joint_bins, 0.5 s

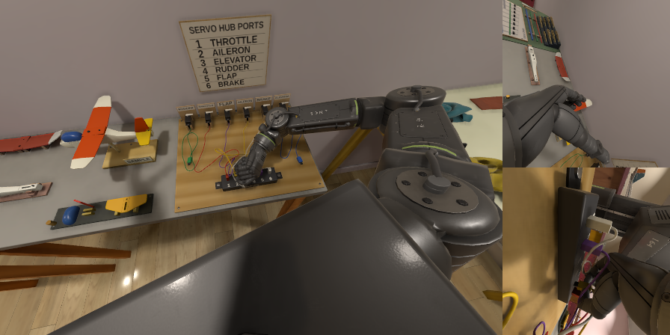R joints 66 63 -94 117 -36 55 12, 338 -81 39, 23 86 -47, -97 26 1, 2, tips 12 29 91, 15 50 93, 5 38 53, -9 36 47, -18 35 43. L joints -12 107 43 140 -111 60 -12, 461 211 361, 68 -69 -25, -56 -71 43, 81, tips 13 10 103, 18 -89 104, 3 -89 105, -11 -90 102, -24 -88 86. Torso joints 703. Base. Head -26 60. Camera 112 -29 489, 45 -21 -87, -43 -90 0

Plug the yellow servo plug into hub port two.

127 124 125 121 132 131 141 0 128 128 127 128 128 128 128 128 128 128 128 128 128 128 128 128 128 128 128 128 128 128 255 128 128 128 128 128 128 128 128 128 128 128 128 128 128 128 128 128 128 128 128 128
